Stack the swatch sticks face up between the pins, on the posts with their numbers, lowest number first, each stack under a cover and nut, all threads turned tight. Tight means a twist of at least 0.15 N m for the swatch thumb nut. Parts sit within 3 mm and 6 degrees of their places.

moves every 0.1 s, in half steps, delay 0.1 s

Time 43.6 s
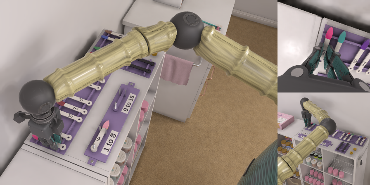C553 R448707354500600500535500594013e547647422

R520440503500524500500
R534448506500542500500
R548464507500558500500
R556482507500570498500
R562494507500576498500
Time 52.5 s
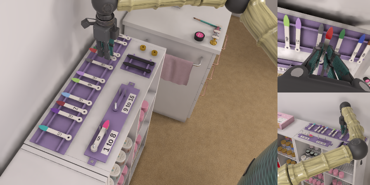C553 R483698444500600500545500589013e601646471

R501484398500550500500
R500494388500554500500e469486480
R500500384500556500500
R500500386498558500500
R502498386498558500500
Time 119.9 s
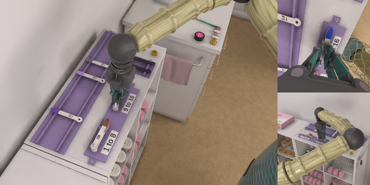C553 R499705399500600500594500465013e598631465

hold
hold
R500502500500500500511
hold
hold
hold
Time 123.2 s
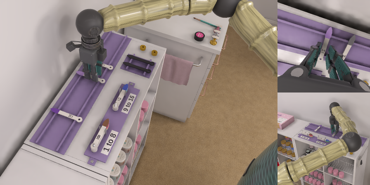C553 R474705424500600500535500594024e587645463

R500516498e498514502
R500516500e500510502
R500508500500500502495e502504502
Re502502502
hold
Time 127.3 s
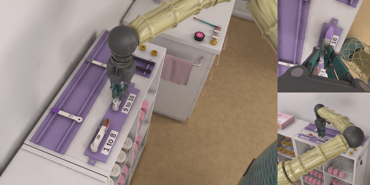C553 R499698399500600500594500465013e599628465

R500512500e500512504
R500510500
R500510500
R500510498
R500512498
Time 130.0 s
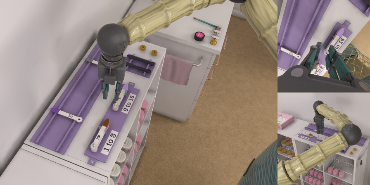C553 R490694395500600500600500496024e593628461

R428500466500422500500e432530462
R428500466500420502500
R428502468500420502500
R428506466502420502500
R434514468502426502500
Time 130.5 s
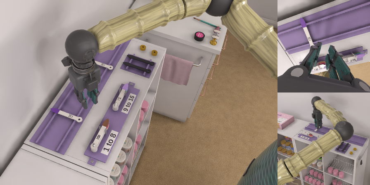C553 R471694386501600499576500565024e575635451

R443526473500436502500
R457536482500452502500
R471542488500468502500
R482538491500480502500
R492524496
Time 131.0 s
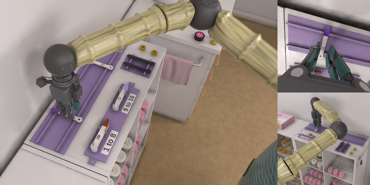C553 R458703381500600500538500593024e563643441

R498510500500498500500
hold
hold
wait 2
R500508500
R500516500
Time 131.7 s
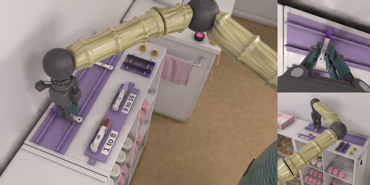C553 R457705380500600500536500593024e562645440

R500516500
R500508500500498500495
R500504500
hold
hold
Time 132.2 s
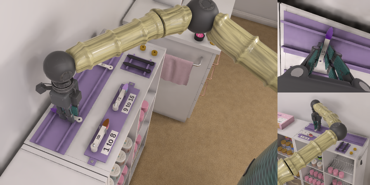C553 R457708381500600500535500594019e561646441

R500502498500500502490
R500502498500500502490
R500502500500500500493
R500502500500500500493
R500502500500500500493
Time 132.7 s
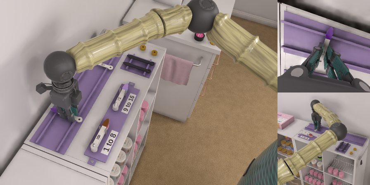C553 R457708380500600500535500594014e561646441

hold
R500500500
R500490498
R502476500500502500500
R512454505500512500500
R524442509500526500500
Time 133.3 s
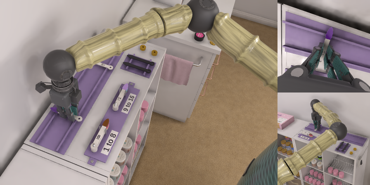C553 R457706380500600500535500594013e562645441

R539448518500542500500
R553464523500558500500e544474536
R565482529500570498500
R570494532500576498500
R572500532500578498500
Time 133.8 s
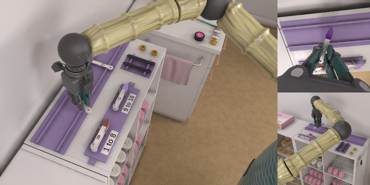C553 R469695386499600500573500569013e572636449

R574500532500580498500
R572500532500580500500
R572502532500578500500
R565504527498570498500
R553508523498558498500e547494526
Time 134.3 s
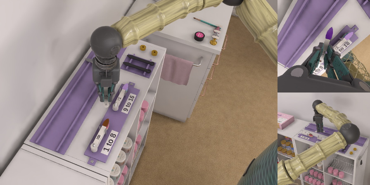C553 R489695395499600501600501501013e590629460

R537510516500542498500e533500520
R523512511500528498500
R512508507500516500500
R506504500500506500500
hold
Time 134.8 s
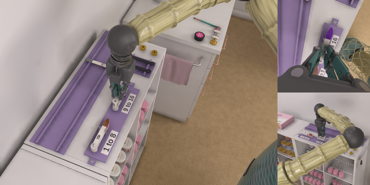C553 R499697399500600500594500465013e599628465

hold
R498500500
hold
hold
hold
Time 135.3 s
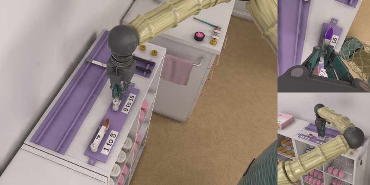C553 R499697399500600500593500464013e599628465

R500502500
R500504500
R500506500
R500508500
R502510500
R502510500
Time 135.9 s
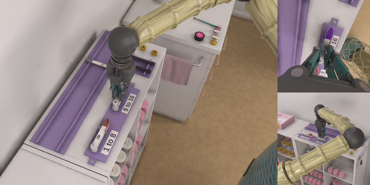C553 R499699399500600500594500465013e599629465

R500510500
R498510498
R500510498
R500510500
R500510500
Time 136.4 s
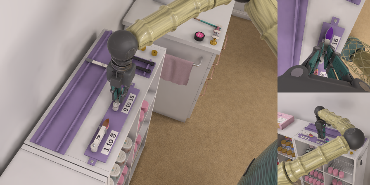C553 R499702399500600500594500465013e598630465

R500508500
hold
hold
R500500498500500500511
hold
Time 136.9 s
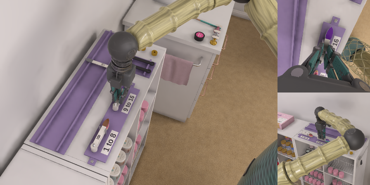C553 R499703399500600500593500465013e598631466

hold
R500500500
R500498500
R500490500
R500480500
R498472500
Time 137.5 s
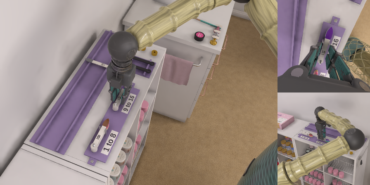C553 R499703399500600500594500465024e599631466

R498468502500496500500
R493472512500486500500
R489478525502472500500
R482486543500454500500
R475490557500440500500
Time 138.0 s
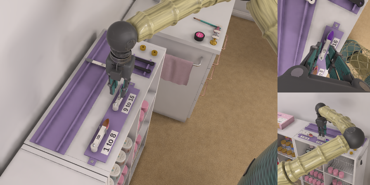C553 R498695402500600500597500475024e600628465

R470496567500430500500e501530510
R466498570500424500500e499534510
R466502572500420500500
R466500572502420500500
R468504572502420500500
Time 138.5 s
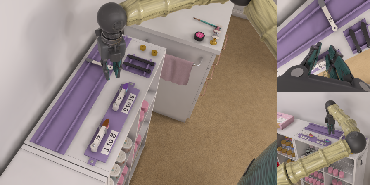C553 R489694420500600499591500540024e600636468

R468510568502422502500
R473522563500432502500
R477532551500444500500
R484540533502460500500
R489542519502476502500
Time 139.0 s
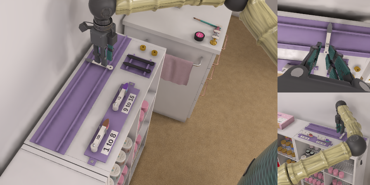C553 R482698438500600499547501588024e598643468

R495528510502488502500
R498514504
R500506500500498500500
hold
hold
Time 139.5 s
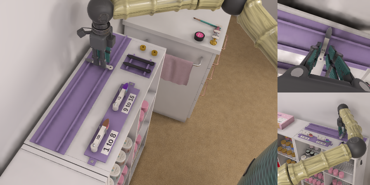C553 R480705441500600500535500594024e597646469

hold
hold
R500508498
R500514500
R500514500
R500508500502500500495
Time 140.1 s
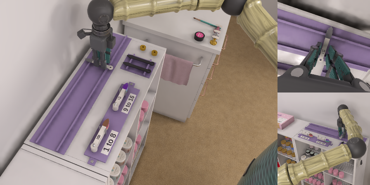C553 R480707441500600500535500594024e597647469

hold
R500502498500500500500
hold
R500502500500500500481
hold
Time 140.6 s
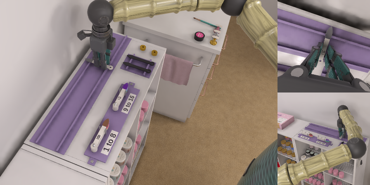C553 R480708441500600500535500594019e597647469

hold
hold
hold
R500490500e498502500
R500476498500502500500
R505454488500512500500
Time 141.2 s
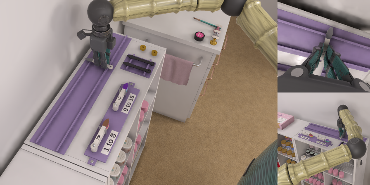C553 R480707441500600500535500593013e597648469

R509440474500524500500
R516448457500542500500
R523464443500558500500
R529484435500570500500
R532494430498576500500
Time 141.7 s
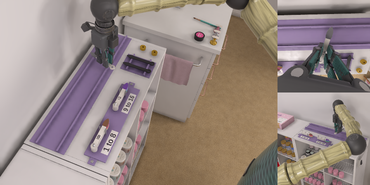C553 R484695431499600501567500574013e599640468

R534500426498578498500e504484498
R532500424500580498500e502482496
R532500424500580500500
R532500426498578500500
R527502435498570500500
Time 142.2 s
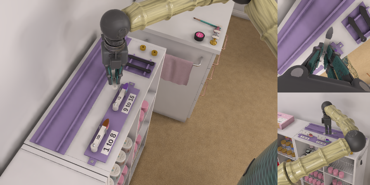C553 R494695411500600501600500508013e600633467

R523508447498558500500
R516512461498542500500
R511510475500528498500
R507508486500516498500
R502506494500506500500
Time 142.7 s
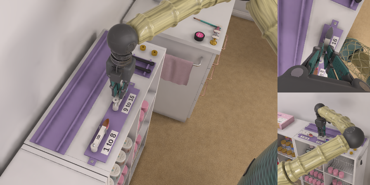C553 R499697399500600500594500466013e599628465

R500502498
hold
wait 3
R500502498
R500504498
R500506498
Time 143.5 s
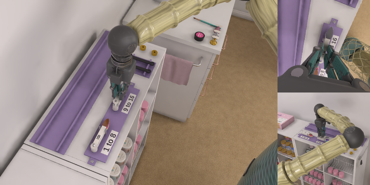C553 R499698399500600500594500465013e599628465

R500508500
R500510500
R500510500
R500510500
R500510498
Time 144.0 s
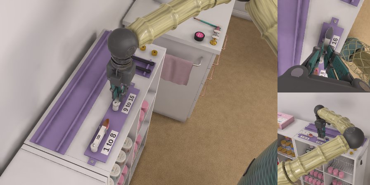C553 R499700399500600500594500465013e598629465

R500510498
R500510500
R500506500
hold
hold
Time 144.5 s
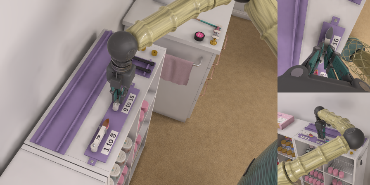C553 R499703399500600500594500465013e598630465

R500500500500500500511
hold
hold
hold
R500492498
R498472498e504494500
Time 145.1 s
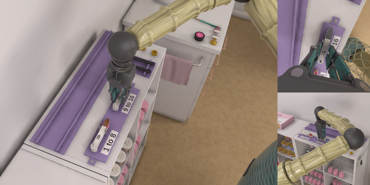C553 R499703399500600500594500465024e598630465

R502460504500496500500
R507466514500484500500
R513478529500468500500
R520486545500452500500
R527492558500438500500
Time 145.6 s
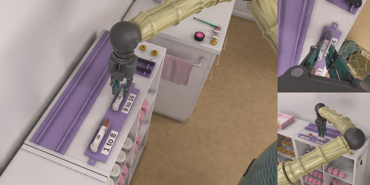C553 R500695402500600500597500477024e602629466

R531496564500428500500
R532500568500422500500
R532500570500420498500e553532529
R532502570500420498500e551534527
R532506570500420500500
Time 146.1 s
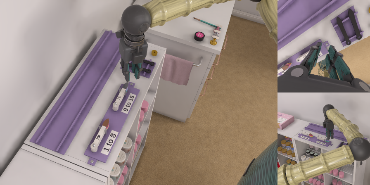C553 R509694420500600500590500543024e616635474

R531512566500424500500
R527520558502434500500
R520532545502448500500
R513540529500464500500
R509538517500478500500
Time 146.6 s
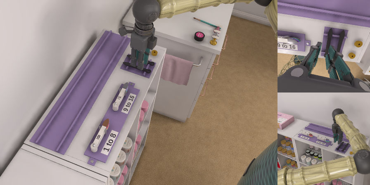C553 R516699437500600500545500589024e629643480

R504526508
R502512502502496500500
hold
hold
hold
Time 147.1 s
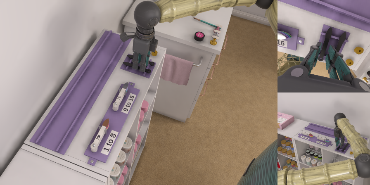C553 R517705439500600500535500594024e631646481

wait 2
R498508500500502500500
R498516500
R500516500
R500510500500502500495e500512502
R500504498
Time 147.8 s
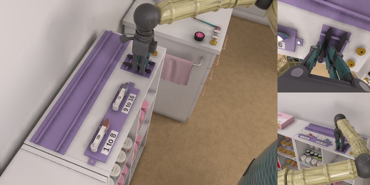C553 R517708440500600500536500593024e630647481

R500502498500500500500
R500502498500500500504
hold
hold
R500502500500500500491
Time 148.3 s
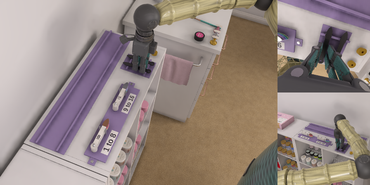C553 R517708439500600500537500593018e630648481

R500502500500500500491
R500502500500500500493
R500502500500500500493
R500500500500500500493
R500490500
